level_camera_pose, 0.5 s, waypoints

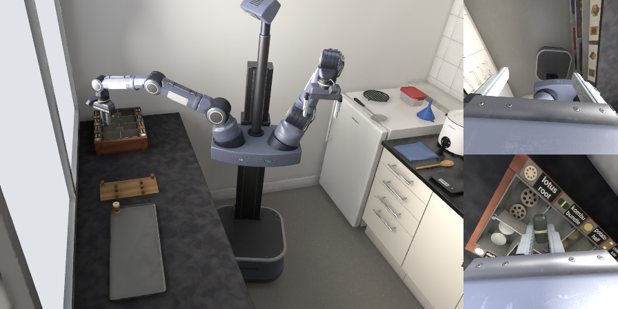R -629 1098 1912, 1 100 0, -87 1 48, 23. L 385 730 1402, 0 100 0, -100 0 2, 110. Base. Camera 1248, 3 56 83, 100 -5 0
R343774728501600500413501548023 L596683601500600500400500502110 B500500500

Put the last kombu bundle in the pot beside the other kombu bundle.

R343774728500600500412500547021 L596683600500600500400500502110 B450484500
